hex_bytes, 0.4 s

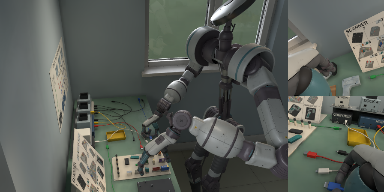R 53 1190 1530, 7 91 -40, -100 3 -9, 5, tips 24 39 133, 27 73 136, 9 55 93. L 54 859 911, 0 100 0, 89 0 46, 119, tips 21 14 152, 30 -130 154, 6 -130 154. Base. Camera 1911, 0 49 87, 100 -1 0

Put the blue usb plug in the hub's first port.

8287FE7A8800800800FFF81D8C77A88297527A18017FA7B8800800800800800800000800800800800800800800800800800800800
